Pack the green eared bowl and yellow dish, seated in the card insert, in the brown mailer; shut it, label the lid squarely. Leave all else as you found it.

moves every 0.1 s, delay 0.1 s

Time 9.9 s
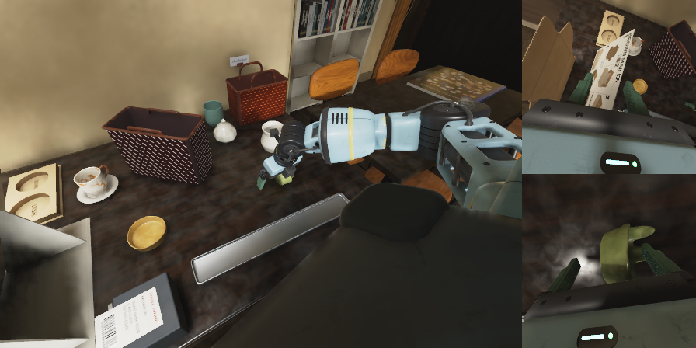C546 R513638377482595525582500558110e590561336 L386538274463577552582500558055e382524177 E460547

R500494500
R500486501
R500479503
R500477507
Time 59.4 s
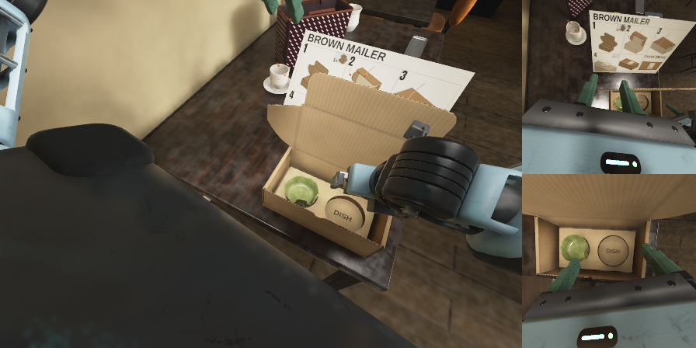C556 R560600303513588545596499474110e615548230 L513538357540580545576500434040e419522336 E535557

R548501476505506500500e526499450
R549502479505506501500e522498449
R550502481504506501500e518499449
R551503482504507501500e513500451
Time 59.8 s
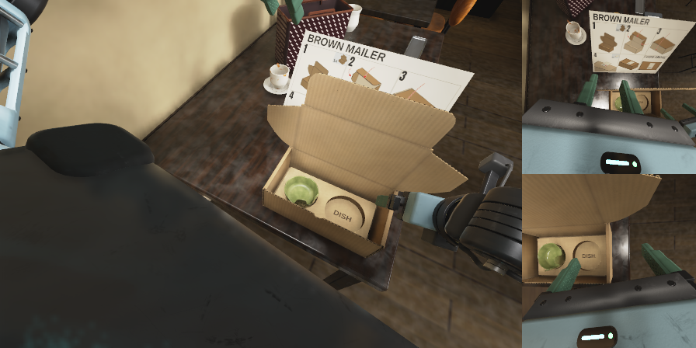C556 R578600294517585550594501466110e624548213 L513539357540580545575500434040e419522336 E535557

R552502485504508501500e510499453
R553504487503508502500e506499458
R553504490503508502500e504498463
R553504492503509503500e502498469
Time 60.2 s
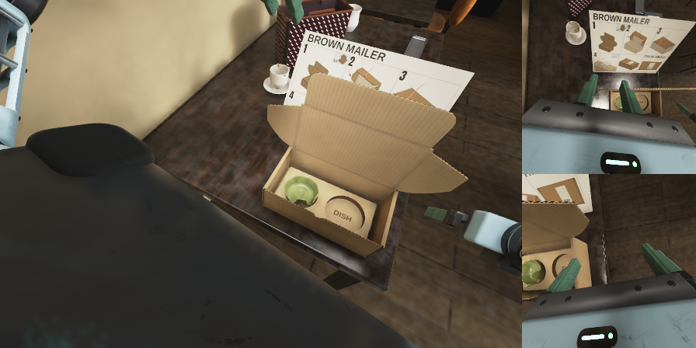C556 R601602288521583552590505456110e628548193 L513539357540580545575500434040e419522336 E535557

R554505493502509503500e500499477
R554505496501509503500e500498483
R554506499501510504500e500498490
R548505501501509503500
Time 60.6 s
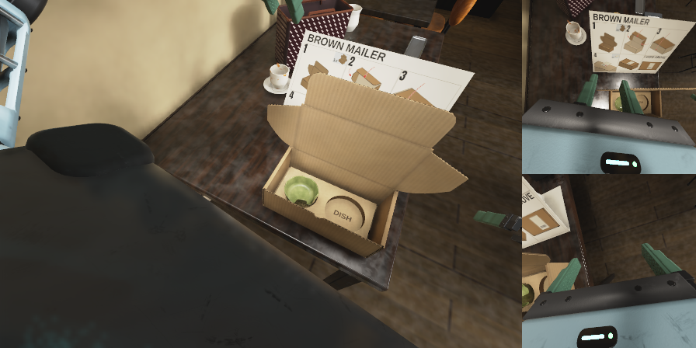C556 R624603285524582552583511445110e629547183 L513538357540580545575500434040e419522336 E535557

R537503501500507502500
R523502501500505502500
hold
R501500500
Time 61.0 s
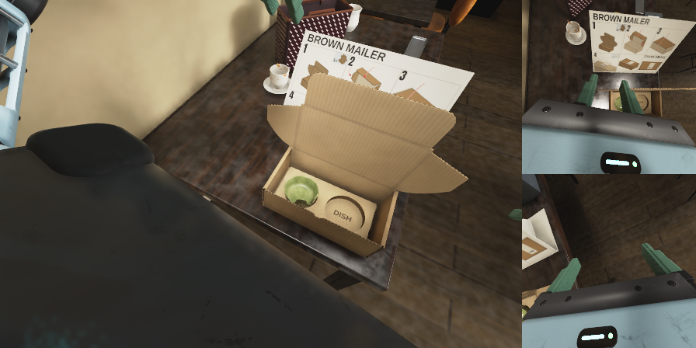C556 R641605285526583550575515436110e628547182 L513539357539580545576500434040e419522336 E535557

hold
hold
B500499500
B501497500
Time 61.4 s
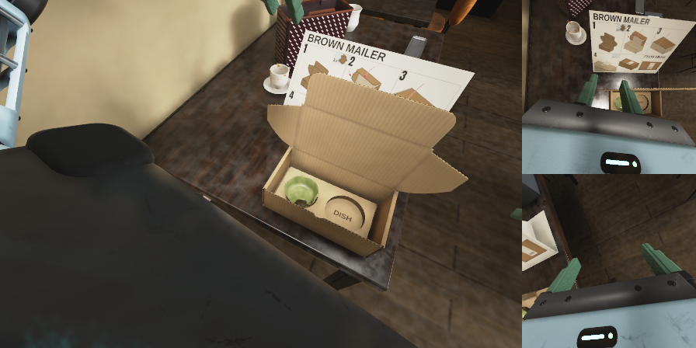C556 R641605285526583550575515436110e629547182 L513539357540580545576500434040e419522336 E535557

B502493500
B503490500
B504486500
B505483500
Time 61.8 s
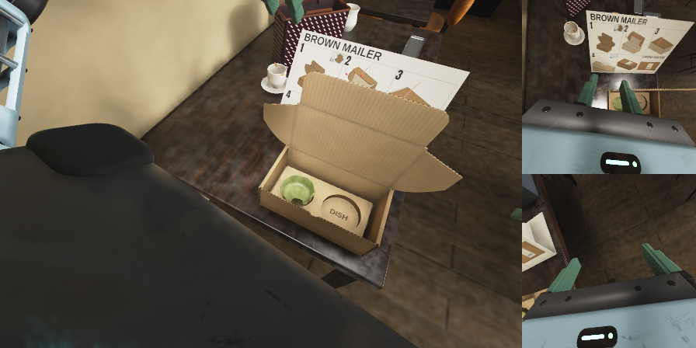C556 R641605285526583550575515436110e628547182 L513539357540580545575500434040e418522336 E535557

B505480500
B506477500
B507474500
B508472500
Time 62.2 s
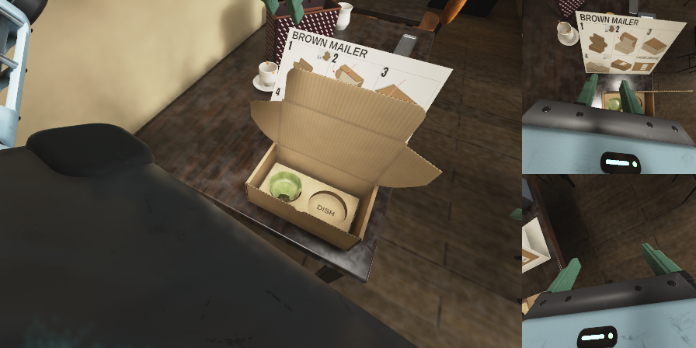C556 R641605285526583550575515436110e627547183 L513539357540580545575500434040e418522337 E535557

B508470501
B509467501
B509465500
B510464500
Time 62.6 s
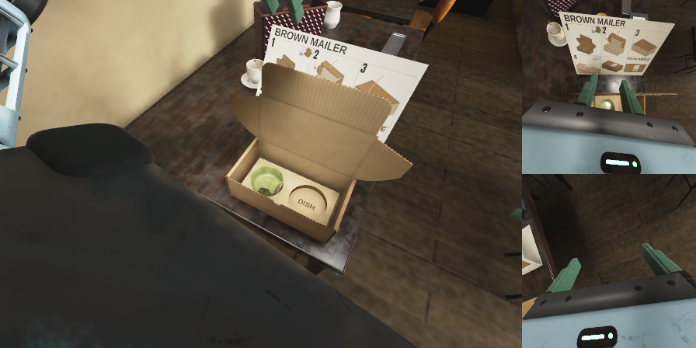C556 R641605285526583550575515436110e627547183 L513539357540580545575500434040e417522337 E535557

B510463500
B510462500
B511461500
B511461501
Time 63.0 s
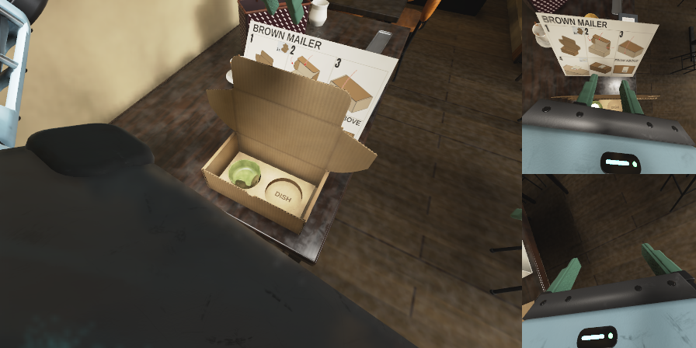C556 R641605285526583550575515436110e629547182 L513538357540580545576500434040e419522336 E535557

B511461501
B510462500
R500500500 B510463500
B510463500
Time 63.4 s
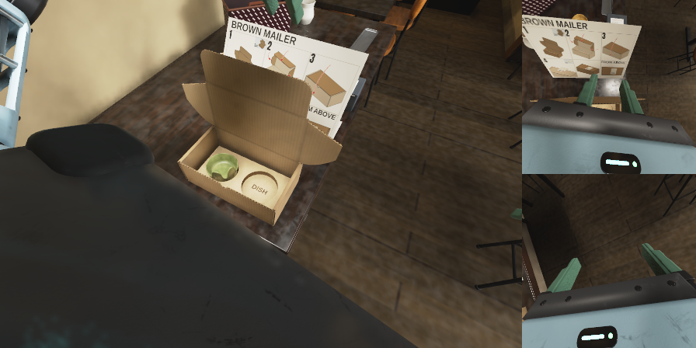C556 R641605285526583550575515436110e629547182 L513539357539580545576500434040e419522336 E535557

B510465500
B509467500
B508468500
B508470500
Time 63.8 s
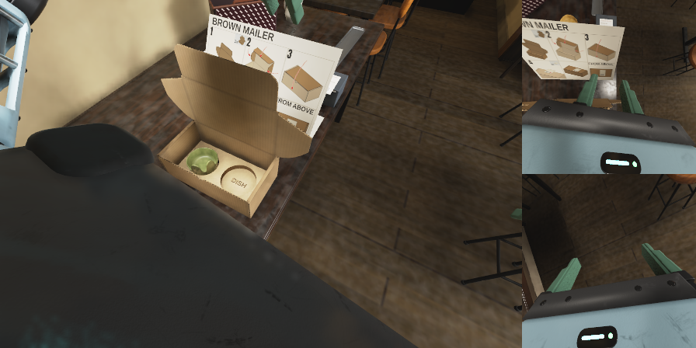C556 R641605285526583550575515436110e629547182 L513539357539580545576500434040e419522336 E535557

B508473500
B507476501
B506478501
B505481500
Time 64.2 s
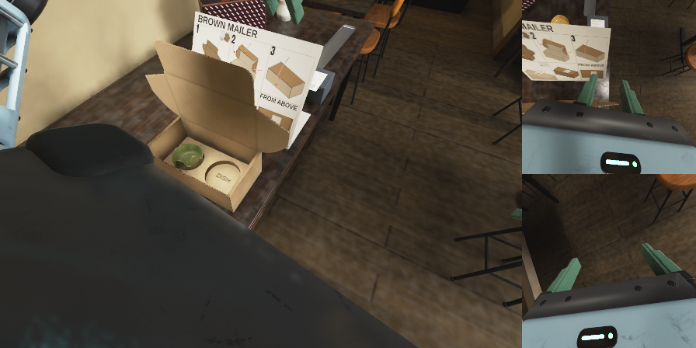C556 R641605285526583550575515436110e628547182 L513539357539580545576500434040e419522336 E535557

B504484500
B503488500
B502491500
B502495500
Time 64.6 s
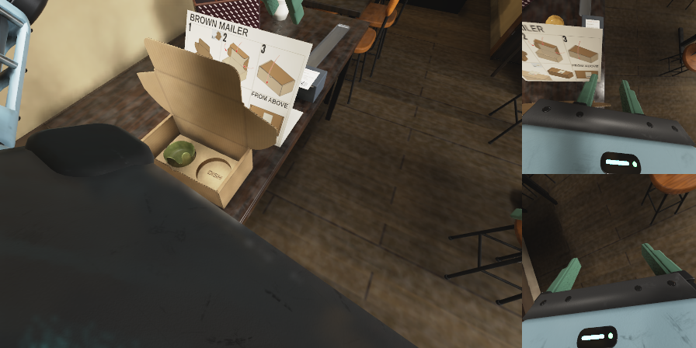C556 R641605285526583550575515436110e628547182 L513539357539580545576500434040e419522336 E535557

hold
B501498502
B502496506
B504493511
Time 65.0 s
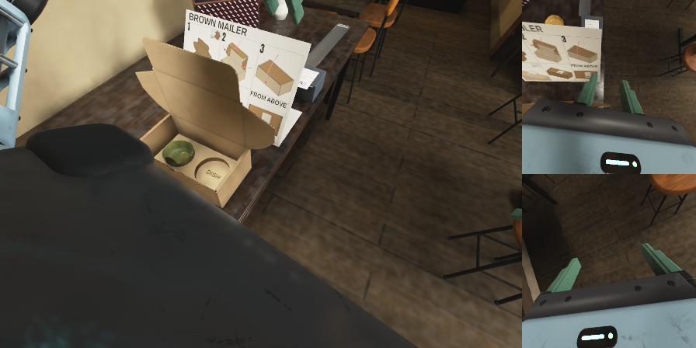C556 R641605285526583550575515436110e629547182 L513539357540580545576500434040e419522336 E535557

B506491516
B508488520
B509486524
B511483528
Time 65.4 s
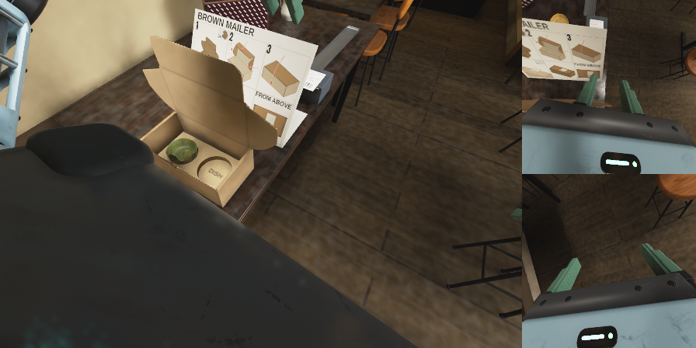C556 R641605285526583550575515436110e629547182 L513539357540580545576500434040e419522336 E535557

B512481532
B514479536
B515477539
B517475543
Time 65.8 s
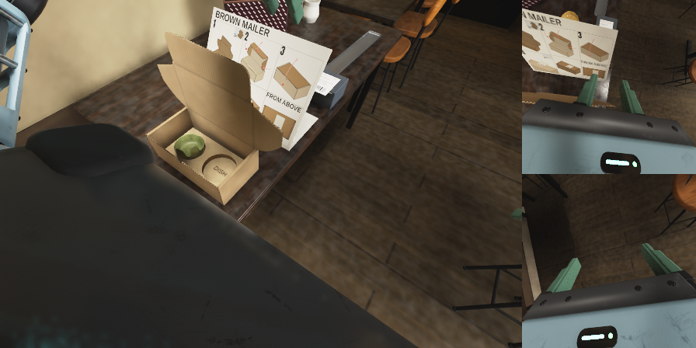C556 R641605285526583550575515436110e629547182 L513538357540580545576500434040e419522336 E535557

B518473546
B519471549
B521469552
B522468555
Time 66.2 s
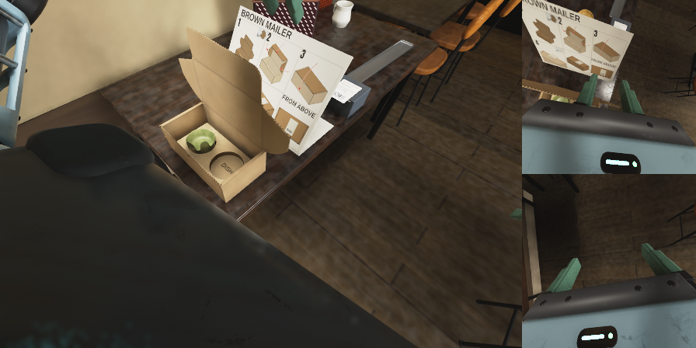C556 R641605285526583550575515436110e626547180 L513538357540580545576500434040e419522338 E535557

B523467558
B524466559
B525465561
B525464563
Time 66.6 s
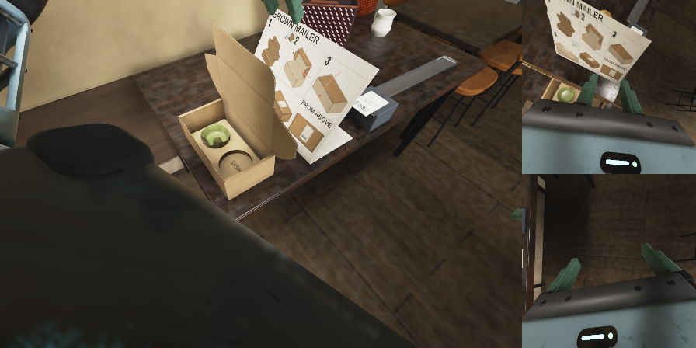C556 R641605285526583550575515436110e626547179 L513538357540580545576500434040e420522338 E535557

B525463564
B526462565
B527462566
B527462567
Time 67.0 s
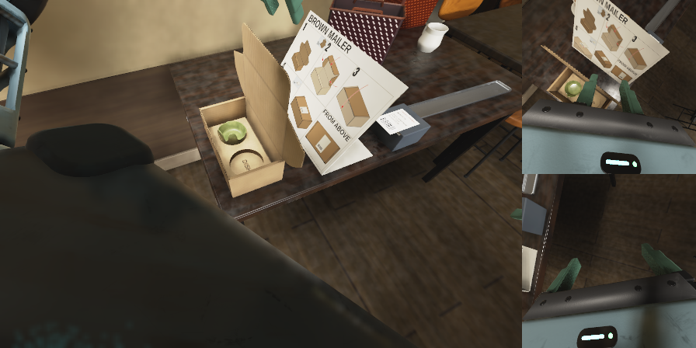C556 R641605285526583550575515436110e629547182 L513538357540580545576500434040e419522336 E535557

B527462566
B527462566
B527462566
B526462566
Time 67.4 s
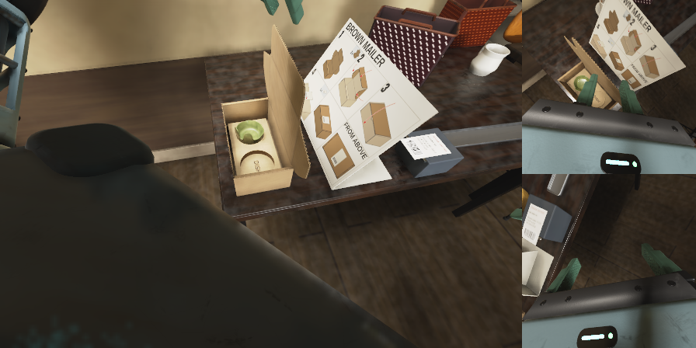C556 R641605285526583550575515436110e629547182 L513538357540580545576500434040e419522336 E535557

B526463565
B525464563
B525464561
B524465560
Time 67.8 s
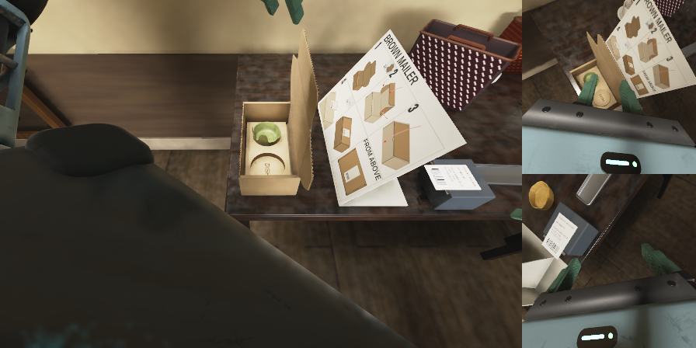C556 R641605285526583550575515436110e629547182 L513538357540580545576500434040e419522336 E535557

B523466558
B522468555
B521470552
B520471550
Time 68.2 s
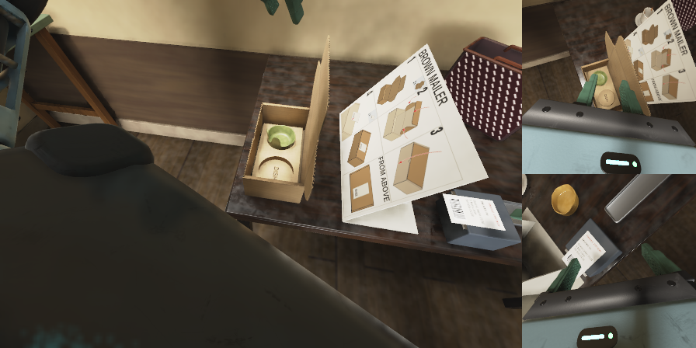C556 R641605285526583550575515436110e626547180 L513538357540580545575500434040e419522338 E535557

B518473547
B517474544
B516476540
B514479537
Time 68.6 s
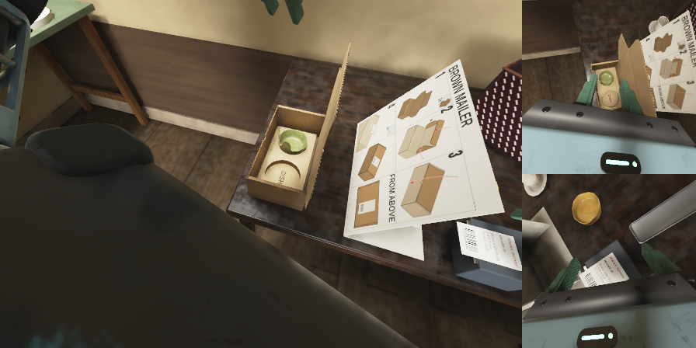C556 R641605285526583550575515436110e628547182 L513538357540580545575500434040e419522336 E535557

B512481533
B511483529
B510485525
B508488520
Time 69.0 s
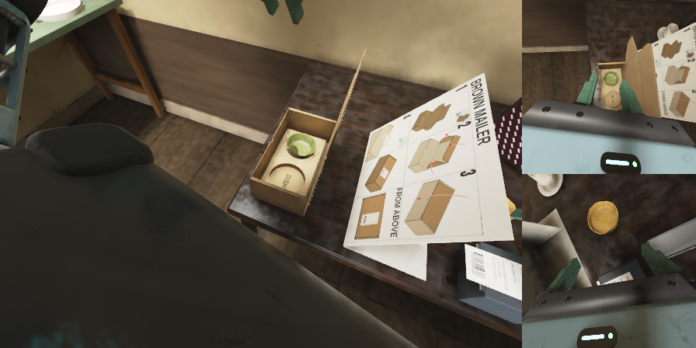C556 R641605285526583550575515436110e628547182 L513538357540580545575500434040e419522336 E535557

B506491516
B504493512
B502495508
hold
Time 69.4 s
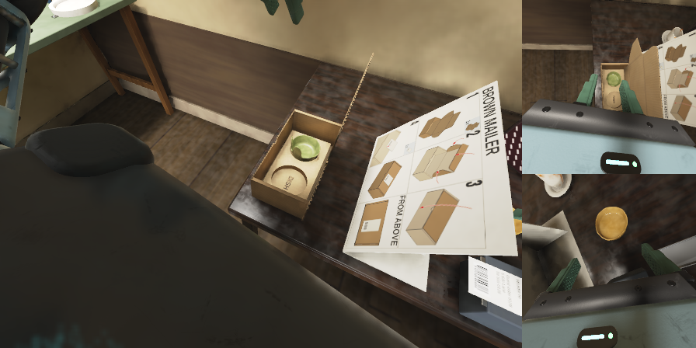C556 R641605285526583550575515436110e628547182 L513539357539580545576500434040e419522336 E535557

hold
hold
hold
hold
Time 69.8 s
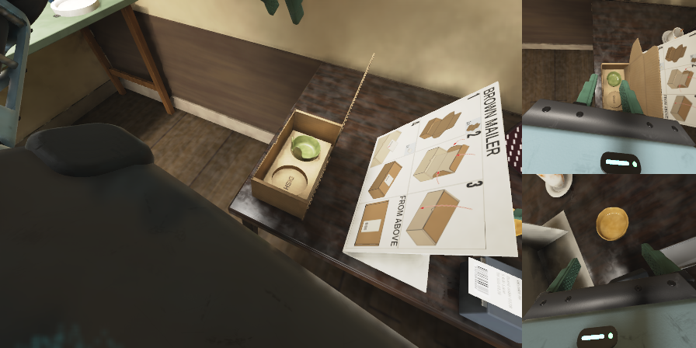C556 R641605285526583550575515436110e629547182 L513539357540580545576500434040e419522336 E535557

R506505507497501501500
R512511515494503502500
R518517524491504502500
R524521529488505502500
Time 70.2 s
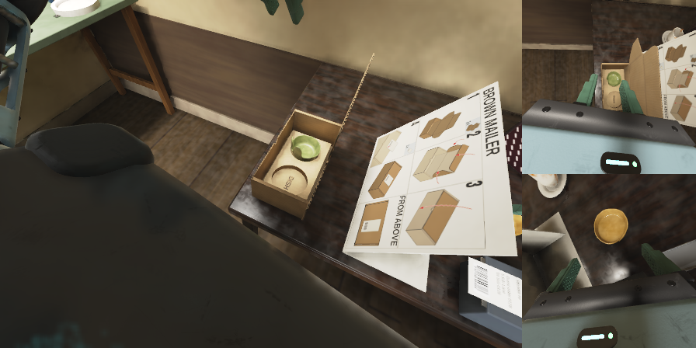C556 R645608290526586544573513433110e628548188 L513538357539580545576500434040e419522336 E535557

R524521529488505503500
R522518527489505503500
R519515523490504502500
R516513520492503501500
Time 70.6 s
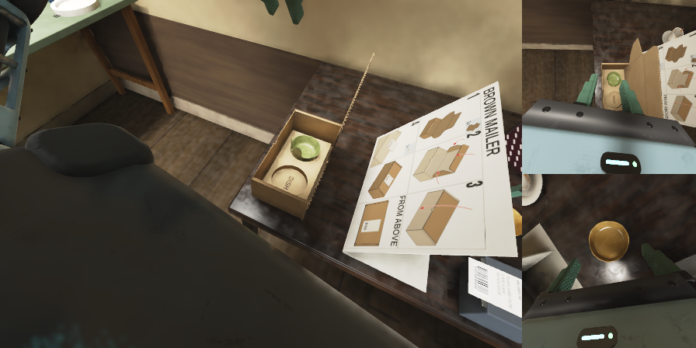C556 R655617302523593527568504427110e624551211 L513538357539580545576500434040e419522336 E535557

R511509513495503500500
hold
hold
R501500500500500500500
